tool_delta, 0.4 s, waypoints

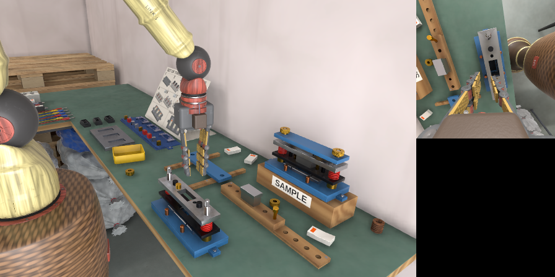R -30 400 760, 1 100 0, -91 1 -41, 27. Base. Camera 570, 1 38 92, 100 -2 0

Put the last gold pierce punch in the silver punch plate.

R594362521499500486505
